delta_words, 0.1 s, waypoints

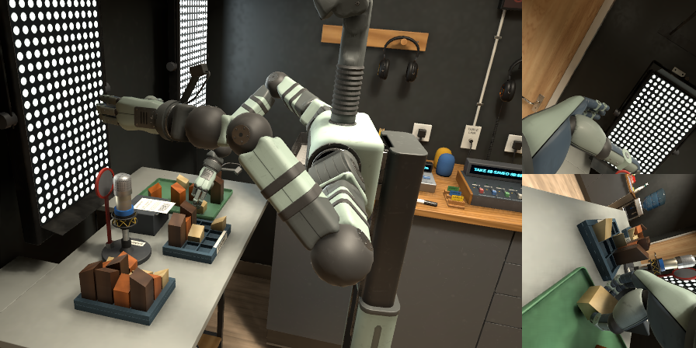R -165 660 1309, -30 95 7, -22 0 -98, 33, tips 13 16 104, 20 62 105, 5 62 105, -8 34 50. L -224 195 777, -36 9 93, 93 4 36, 81, tips 13 10 103, 18 -89 104, 3 -89 105, -11 -90 102. Base. Camera 710, 3 38 92, 100 -7 0

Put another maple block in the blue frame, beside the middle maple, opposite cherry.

R right 9 up 35 near 19 tipaway 0 close 15t501514497i499493499m500494498r500500499 L near 1 tipaway 0 B500500500
